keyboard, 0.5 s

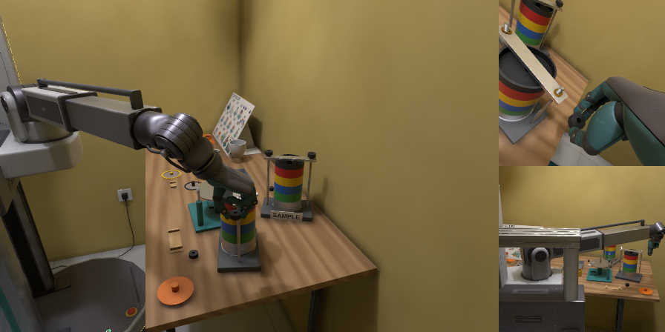R -31 374 579, -1 100 1, 95 1 32, 20, tips 16 30 121, 24 65 123, 6 64 123, -8 28 65, -17 31 57. Base. Camera 1376, 0 40 91, 100 0 0

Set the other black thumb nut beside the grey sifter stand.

> a26 f94 s8 e19 x15
